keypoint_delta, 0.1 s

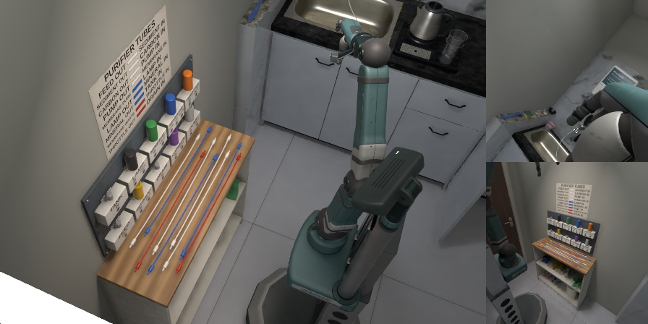R 341 903 1123, -10 88 46, -2 -46 89, 61, tips 15 -7 124, 15 94 125, 6 44 74. Base. Camera 2517, 5 80 60, 100 -6 0

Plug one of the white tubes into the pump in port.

R466527547486493505480510480t500510501i501487488m500500500 B500500500
